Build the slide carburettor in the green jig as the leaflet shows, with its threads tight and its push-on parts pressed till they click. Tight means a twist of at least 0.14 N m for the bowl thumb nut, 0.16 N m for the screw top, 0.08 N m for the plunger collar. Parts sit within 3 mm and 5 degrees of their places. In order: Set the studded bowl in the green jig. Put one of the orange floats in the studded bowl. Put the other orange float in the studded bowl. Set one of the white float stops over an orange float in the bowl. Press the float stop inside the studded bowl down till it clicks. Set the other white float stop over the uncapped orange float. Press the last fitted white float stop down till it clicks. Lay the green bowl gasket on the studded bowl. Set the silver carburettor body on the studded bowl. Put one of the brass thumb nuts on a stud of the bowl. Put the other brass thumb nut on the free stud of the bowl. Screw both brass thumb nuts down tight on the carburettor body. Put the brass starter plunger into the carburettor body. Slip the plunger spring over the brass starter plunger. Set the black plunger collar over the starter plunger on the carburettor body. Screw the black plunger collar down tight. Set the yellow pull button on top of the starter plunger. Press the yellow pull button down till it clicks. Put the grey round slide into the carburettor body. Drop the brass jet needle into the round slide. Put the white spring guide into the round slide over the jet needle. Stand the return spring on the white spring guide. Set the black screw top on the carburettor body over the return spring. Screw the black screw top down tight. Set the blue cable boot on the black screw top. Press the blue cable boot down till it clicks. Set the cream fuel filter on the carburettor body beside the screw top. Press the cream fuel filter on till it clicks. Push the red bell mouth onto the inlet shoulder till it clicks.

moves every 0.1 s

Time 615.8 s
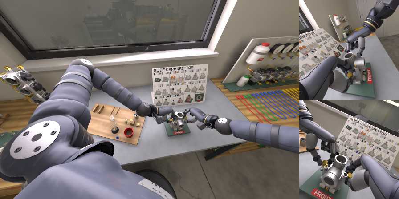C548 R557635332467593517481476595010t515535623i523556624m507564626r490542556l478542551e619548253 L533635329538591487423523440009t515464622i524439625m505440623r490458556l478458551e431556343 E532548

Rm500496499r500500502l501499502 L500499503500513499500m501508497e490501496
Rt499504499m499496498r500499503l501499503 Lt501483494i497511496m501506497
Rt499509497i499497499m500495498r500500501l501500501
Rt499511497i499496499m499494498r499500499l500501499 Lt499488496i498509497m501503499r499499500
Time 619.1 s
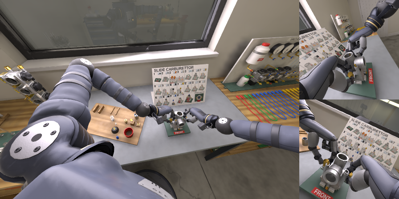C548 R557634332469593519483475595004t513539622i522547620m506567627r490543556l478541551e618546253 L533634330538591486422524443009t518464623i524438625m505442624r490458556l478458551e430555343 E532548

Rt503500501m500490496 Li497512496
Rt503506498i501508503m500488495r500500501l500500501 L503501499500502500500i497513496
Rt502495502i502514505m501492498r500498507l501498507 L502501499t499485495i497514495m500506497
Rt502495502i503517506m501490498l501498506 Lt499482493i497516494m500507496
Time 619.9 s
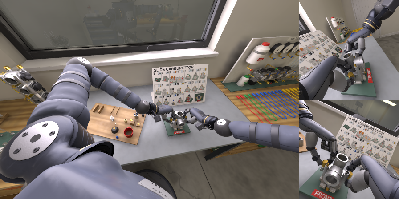C548 R558634332469593519483475595022t514529624i524567626m507565625r490541563l478540558e618546253 L533634329538591485421524443012t517465623i525436626m505441624r490457556l478458551e429556342 E532548

R502502505499465500500t503497501i500509501m500496499r500500502 L501501498500464500500
R503501502499459500500t500501500i499491499m500502501l500500501 L500500497500458500500e532535504
R503500502500457500500t499503500i499486499m500504502r500499501 L501500496500457500500i500499500
R502500502500457501500i499489499r500499501 L502500497500456500500t501497499e558538500
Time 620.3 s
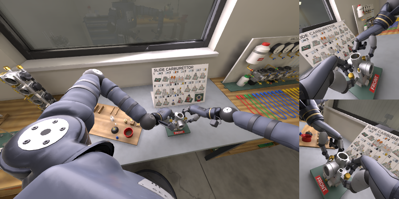C548 R558635333465594499435476572024t516527625i524570626m506563625r490541565l478540559e617560253 L533634329540591508463524410016t517469623i525435626m505440623r490457556l478458551e440570343 E532548

R499501503500457501500l501499501 L502501498500456500500
R498500502499466500500m500501500 L501500498501465501500t502497500
R498499500499483500500 L500500498501482501500t502496500
hold
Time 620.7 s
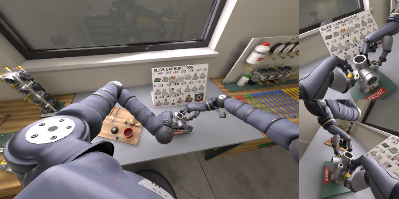C548 R558635333468593483410476535021t515528625i523565626m506564625r490540566l479539560e605566264 L533635328532591525507524403016t518468623i525435626m505439624r490457556l478458551e458583340 E532548

R500500498500499500500
hold
Lt500497499
R500500501500496500500t500506498i500497499m500498499l500500499 L500500501500495500500t498494498i498505498m501501500r500502510l501503508e507501499
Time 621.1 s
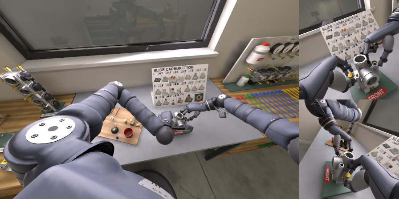C548 R558635333468593483409476534021t515529625i523564626m506565625r490540566l479539560e605566264 L533635328532591525508524403015t518467623i525435626m505439624r490457556l478458551e458583340 E532548

R500500501500489500500t502523492i499488496m499489496r500500498l500500498 L500500499500488500500t500473489i497516495m501511496r500502508l501503506e518505497
R499500501500486500500t499500500i500497500m500497500r499500500l500501500 L501500499500486500500t504456475i496525490m500519490r500501503l501501503e534483504
R499500501500503500500t501514496i499493498m500495498r500500499l500500499 L500500502500502500500t507453469i496526488m499523487r500500497l501499498e518464512
R500500499500524500500t504533484i497482493m500488494r500501498l500501498 L499500504500523500500t505458474i495523490m498522488e485459515
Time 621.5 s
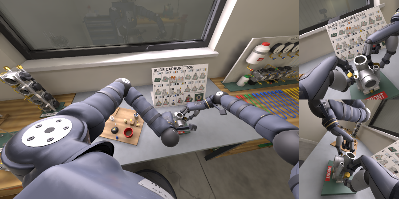C548 R558635333470593480407476526014t515532624i524561625m506559624r490540565l479539559e601567267 L533635328530591528517524404008t517464623i527442624m506440624r490459561l479460556e467577341 E532548

R501501496500538500500t507547470i496476488m499480488r500500497e546482461 L498500504500538500500t505459475i493519491m499522488r500500497l500500498
R500500496500544500500t507541476i496477489m499483490r500500497l501500497e541479460 L497500505500545500500t504465481i497519492m500518491r500499497l500500498e439464508
R498499498500545500500t507537480i495477490m499484492r500500497l501501498e531478465 L498500505500546500500t502471486i503516494m500513494l500500498e436466502
R496499498500544501500t508531485i495480492m502493497r500500497l501501498 L499500504500545499500t499476490i503512496m500510496r500499498l500499498e445468496
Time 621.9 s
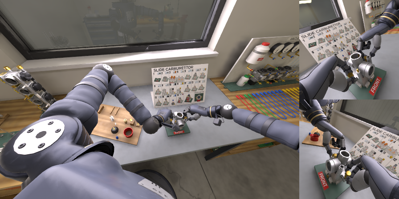C548 R559635332465594497432477569003t511539621i524563625m502551619r490540562l479540556e618559252 L533635329539591510468524408009t520465623i521440625m507441624r490459558l479460553e445562346 E532548

R494498499501543501500t508525489i499480493m503501502r500500497l500500498 L501500504500544499500t496482493i500508497m498508497r499499498l500499498e450477492
R493498498501542502500t501522491i504481494m501507504r500500497l500500498 L501500504500544500500t496487495i499505498m500504498e458488490
R494499499500531501500t500516494i501485495m501509505l500500498e486471517 L500500504500533499500t496490497i499502499m500502499r499499499l500499499e475496492
R496500501499515500500t500510497i500488496m501511505r500501498l500501498e492488509 L500500503500516499500t497490497i499501500m500501500r500499499
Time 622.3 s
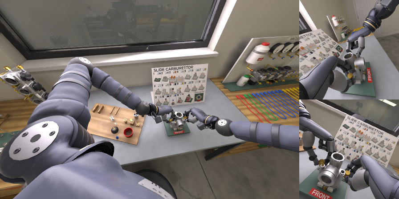C548 R559635332470593520488475596005t515538622i524565626m505551620r490540558l479540553e617544254 L533635329537591484419524446011t518466623i524440625m506441623r490458556l478459551e429555342 E532548

R497500502t501504499i499489497m501511505l500501498e497498504 Lt498483494i499505498m500505498
Rt502501500i498491497m501510504r500501499e499501502 L502500500t499476490i498510496m500509496r500499500
Rt502499501i498492498m501509504r499501499 Lt499473489i498512496m500510496
Rt503501500i498491497m500502501r499502499 Lt499471488i498512496m500511495
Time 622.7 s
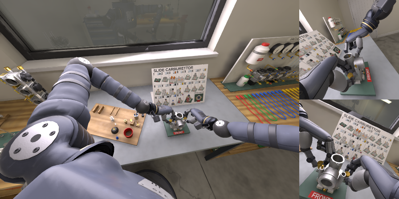C548 R558636332470593521492476597013t513535623i524563626m506562625r490541557l478541551e616544255 L533635329537591483417524449010t519465623i524440625m506441623r490457556l478458551e429555342 E532548

Rt505505498m500496498 Lt499473488
R498501501500496500500t502504499i499497499m500498499r501500500 L500500501500498499500t499487496i499506498m500506498
R498501501500492500500t500501499i500502500m500501500 L500500500500493499500t500501500i499500500m500501500
R498500502500482500500t500499500i500503500m500504501 L501500499500482500500t500502500i500497500m500499500e500517499
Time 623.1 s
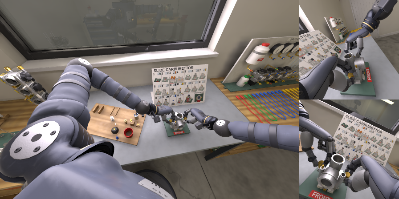C548 R558635332470593520489476596013t512533623i524562625m506560624r490542556l478542551e617545254 L533635329538591483418524447010t519465624i524441625m506441624r490457556l478458551e429556342 E532548

R498500504500469500500t501498500i501504500m500505501r500499500 L501500498500470500500t500502500
R500501504500460500500i500502500 L500501497500461500500m500499499
R503501503500458500500t502501500m500501500 L500500497500458500500e540536503
R503501503500457501500 L501501496500457500500t500498499
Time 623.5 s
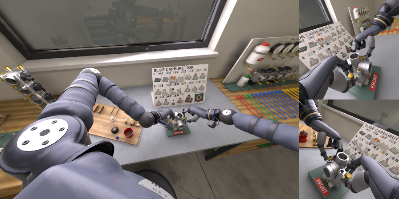C548 R558635332465594501441477577020t513530624i524565625m506565625r491541557l478541551e618558252 L533635329541591505457524413016t518470624i524438625m506440623r490457556l478458551e437568343 E532548

R501500503500457501500t500502500 L502501497500457500500t500497499e560539497
R498500502500459501500 L501501497501459500500
R498499501500474500500 L501499498501473501500
R499499500499490500500 Lt501496499
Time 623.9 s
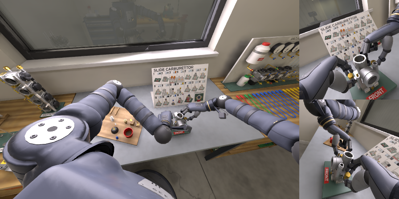C548 R558635333468593484410475536019t513531624i524565625m506564625r491541557l478541551e606567263 L533635328533591525507524403016t518469624i524438625m506440623r490457556l478458551e458582340 E532548

hold
Lt501495498
L500500500
hold
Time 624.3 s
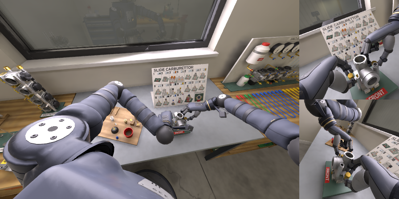C548 R558635333468593482409476535019t513531624i524565625m506564625r491541557l478541551e605567264 L533635328532591526508524403015t518469623i524438625m506440623r490457556l478458551e459583340 E532548

R499500501500496500500t502502501i500496500m500496500r499499510l501498508 L500500500500496500500t498493499i499503500r500503510l501503508
R499500501500488500500 L501500499500488500500t500473490i497513496m499510496r500503507l501502507e518505497
R499501501500487500500t502499500i499500500m500500499 L501500499500487500500t504456475i496523490m499519490r500501503l501501503e534482504
R500501500500504500500t502511496i499496498m500497498r500501501l500500501 L500500502500504500500t506453469i496526487m499522487r500500497l500500498e516463512
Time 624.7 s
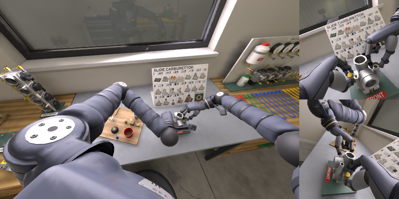C548 R558635333471593479406476523016t515531625i524563625m506561625r490540566l479539559e600568269 L534635328529591529520524405009t517464623i523440625m505440623r490460563l479460557e466581340 E532548

R501501498500525500500t503522492i498491497m500492496r500500497l500500498 L498500504500524500500t506456471m500524487l501500498e482459515
R501499496500539500500t504531486i498486495m499487494 L497500504500538500500t505459475i496522490m500522489r500500497l500499498e453463513
R499499496500544500500t507540477i497477490m499482490r500500497l501500497 L497500504500545500500t504464480i497520491m501519491r500499497l501499498e437464508
R498499498500545500500t507538479i497478491m499483491r500500497 L498500505500546499500t502470485i498517493m501515493e436466501
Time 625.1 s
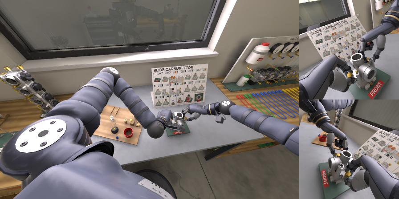C548 R558635333465593494427477564010t514536623i524562625m507559623r490540563l479539557e615563255 L533635329538591513475524406008t519464623i522440625m504442623r490459559l479460554e451565346 E532548

R497498498501544500500t507536480i496479491l501501498 L499500504500545499500t499475489i499514494m502511495r500499497l500499498e444468496
R495498497501543501500t507533483i495483493m496484492r500500497l500500498 L500500504500544500500t497484493i497505498m504504499l500500498e451477492
R495498498501542502500t508527488i496486495m496487494l500500498 L501499504500543500500t494490497i498503499m501502500r500499498l500499498e459489490
R497498498500530501500t508522492i497490497m497490496r500501497l500500498e485470518 L500498503500531499500t493493498i499502499m501499501r500499499l500499499
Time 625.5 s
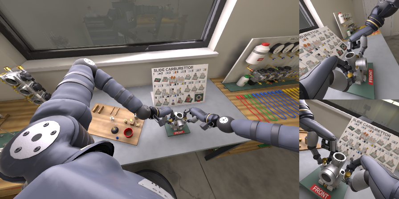C548 R558635332468593517479476595010t511536623i525560625m508560624r490540560l479540554e617546253 L533635329538592488424523439007t523465623i524442624m505444622r490458556l479459551e431556343 E532548

R498499499500514500500t509517494i498492497m498492497r500501497l500501498 L500498502500515498500t493494498i499502499m501498501
Rt508512496i498493497m500495498 Lm501499501r499499500
Rt506508498i499494498m500497499r500501498l500501499 L501499500500501500500t495491498i499504499m500502500
Ri498492498l500501499 Lt497484495i498507498m500507498
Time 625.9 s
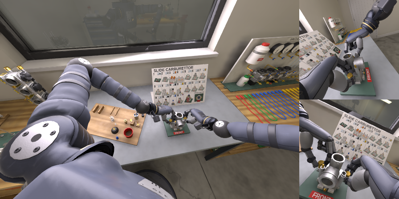C548 R558636332470593521492476597011t515535623i524563625m506559624r490541557l479541552e615544255 L533635329537591483417524449010t520466623i524441625m506440624r490457556l478458551e429555342 E532548

Rt504514496i498490497m500496498r500501499 Lt500475489i498511496m500512494
Rt503516495m500495498 Lt500478491i498509497m500510495
R499499501500496500500t502507498i500496499m500498499 L500500500500497500500t499490497i499504499m500505498
R499499501500492500500t500499500i501501500m500501500 L500500500500493500500t499502500i500499500m499499500
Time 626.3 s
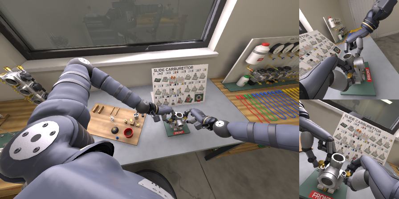C548 R558636332470593520491476597011t515534624i523563625m506558624r490542556l478542551e616544255 L533635329537591483417524449009t521465623i524441625m506441624r489457556l478458551e429555342 E532548

R498499503500481500500t500498500i500502500m500502500 L500500499501481499500t499503500i500498500m500498500e499520498
R498500503500468500500t500498500i500503500m500503501 L500500498501468500500t499503500i500497500m500497500
R501501503500460500500i500501500m500502500 L499501497500460500500
R505501503500458500500e496542501 L500500496500458500500
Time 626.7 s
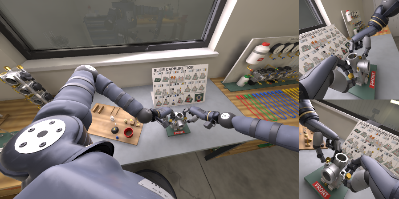C548 R557635332465593506452476584019t516529624i524565626m506561624r490542556l478542551e620556251 L533635329541591499445524420017t520470624i524438625m506438624r489457556l478458551e434565342 E532548

R504501503500458500500t500502499e482531519 L501501496500457500500t499499500
R499500503500457501500e469523533 L502501497500457500500t499498500
R498500502500460501500t500499500r500499501l500499501 L501500497500460500500
R498499501500475501500t500499500 L500500497501476501500
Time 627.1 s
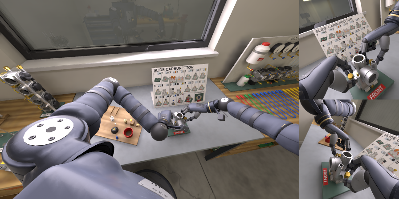C548 R558635333467593485412476542017t516531624i524565625m505561624r490542556l478541551e608566261 L533635328535591522501524403018t519470624i524438625m506438624r489457556l478458551e455581341 E532548

L500500498501491501500
Lt501498499
Rm500501501r500500502l500500502
Rm501502501r500499504l501498503 Lt501498499
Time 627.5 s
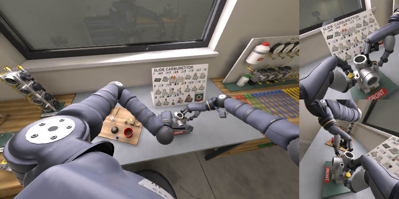C548 R558635333468593483409475535018t516530624i524565625m506562624r490541558l478541552e605567264 L533635328532591526509524403016t520469624i524438625m506438624r489457556l478458551e458583340 E532548

Rt499499501i500499500m501502501r500499508l501499505 Lt496500500i500499500m500499501r500501502l500501502
R500500500500495499500l501499506 L500500500500495500500t496492498i499503499m500502499r501502509l501503508
R499500500500487499500t501515496i499492498m500493498r500501503l500500503 L501500499500488500500t499477492i498511497m500510496r500502507l501502506e519503497
R499500501500487500500t500504500i500496500m500497500r500501502l500500503 L501501499500487500500t503461481i497519492m499518491r500500502l501501502e534479505
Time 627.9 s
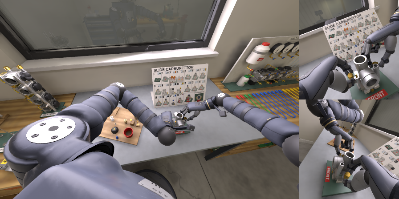C548 R558635333470593480407476527016t515532624i524563625m506562625r490540565l479539558e602568267 L533635328530591528516524404013t517466623i523439625m506439624r490459563l479461557e462584339 E532548

R500501500500505500500t502517494i499491497m499493497r500501500l501500500 L500500502500505500500t505458475i497523489m499520489r500500497l501500498e515462513
R501500499500525500500t503532486i497484494m499488494r500500497l500501498 L498499504500525500500t505458474i497524488m499520489l501500498e481460515
R501500496500539500500t504537481i497482492m499486492l501500497 L497500504500538500500t505457473i497524489r500500497l501499498e452464513
R500499497500545500500t504528487i497484494m500489495 L498499505500544500500t503461477i498522490m500517491l500500498e438464508
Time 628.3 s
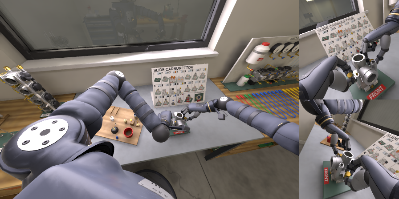C548 R558635333467594489417477551010t514536623i524561625m506559623r491540563l479540557e611565259 L533635328536591519491524403009t520464623i522440624m507441623r490459560l479460555e458569345 E532548

R499499497500545501500t503521491i498487495m500491496r499500497l501501498 L499499505500545500500t500466481i499518492m499514493r500499497l500500498e437465502
R497499498501542501500t504521492i497486495l500500498 L500498504500544499500t498471485i497515494m497512494l500500498e446468496
R495499498501541501500t505521492i497488496m500492497r500500497l500500498 L501498504500543499500t496477490i495510496m496509496r500499498l500499498e454476492
R495498498500540501500t505519493i497489496m500493497r500501497l500500498 L501499504500542499500t496483493i497508497m498506497e459488490
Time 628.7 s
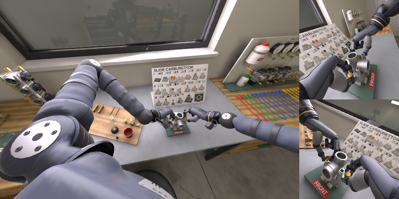C548 R558635332466593511464476590010t513535623i525560625m506559624r490540560l479540555e619552251 L533635329540591494435523427009t520465623i523440624m506442623r490458557l479460552e435557344 E532548

R497499499500531500500t505515495i498492497m500495498l500501498e484467519 L499499504500533499500t496485495i499507498m500503499r499499499l500499499e474495492
R498500500500516499500t505512497i498493498m500496499r500501497l500501498 L499499503501517499500t496483494l500499499
R500501500t505511497i498493498m500497499l500501498 Lt497479492i499510497m500505498r500499499
Rr500501498 Lt497478491i498512496m500507497r500499499
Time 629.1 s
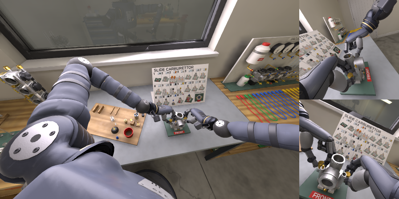C548 R558635332471593520491476597011t514535624i524562626m506559624r490541557l478541552e615542255 L533635329537591482417524449010t519466623i524440625m506441623r490458556l478459551e429555342 E532548

Rt504510497l500501499 Lt498476489i498512495m500508496
Rt503505499i499494498m500499500r499502499 Lt498475489i498512495
R499500501500497500500t502503499i499497499r500501500 L500499501500498499500t499487496i499506498m500504499
R499500501500493500500t500501500i500501500m501500500r500499500l500499500 L500499501500494499500t500501500i500500501m500501500
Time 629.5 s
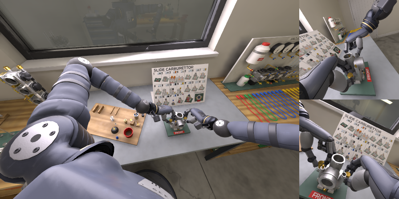C548 R558635332471593520490476597012t514533624i524562626m506559624r490543556l478542551e615543255 L533635329537591483418524448010t518466623i524440625m506441623r490457556l478458551e429555342 E532548

R499500502500484501500t500499500i500502500m500501500 L501500500501484500500t500502500i500498500m500499500
R499499504500470501500t500498500i500503500m500503500 L500500498501471500500m500498500e508525500
R500501503500461500500i500503500 L500500497500462500500
R503502503500459500500 L500500497500458500500m500499500
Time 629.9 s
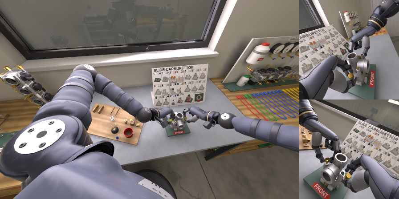C548 R557635333465593507454476586019t514529624i524565626m506562625r490541556l478541551e619555251 L533635329541591498442524422016t518469624i524438625m506439624r490457556l478458551e433564342 E532548

R503501503500458500500t500502499 L501501497500457500500e551538502
R502500503500457500500 L502501497500456500500
R499500503500458501500 L502500497501458500500e559539492
R498500501500472501500r500500501l501500501 L501500497501472501500t501497499
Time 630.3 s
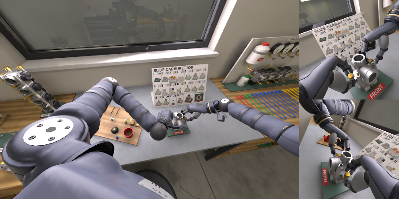C548 R558635333467593486413476543018t515531623i524565626m506562625r490541556l478541551e609567261 L533635328535591522499524403017t518470624i524438625m506439623r490457556l478458551e454580341 E532548

Rt500499500m500501500r500499504 Lt501496499
Rl500500502 L500500500500498500500
Rr500500502
Rt500499501i500499500r500500502 Lt500496499
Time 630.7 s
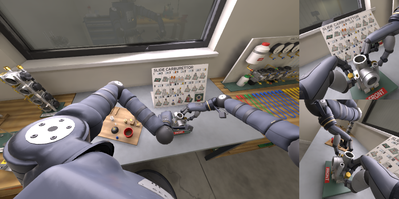C548 R558635333468593483410476535019t514530623i524565626m506563625r490540560l478541553e606568264 L533635328532591525508524403015t518469623i524438625m506439623r490457556l478458551e458583340 E532548

Rr500500502l500500502
R500500501499496500500t501503501i500495500m500497501r500500506l501498506 L500500500500496500500t497496500i499501500m500499501r500503510l501503509
R499500501500488500500t502511497i499493498m500496499 L501500499500488500500t500475490i498511496m500510496r500502508l501502507e517507496
R499500501500485500500t501503500i500496500m500498501l501499504 L502500499500486500500t503457476i497521491m499519490r500501504l501501503e534485503
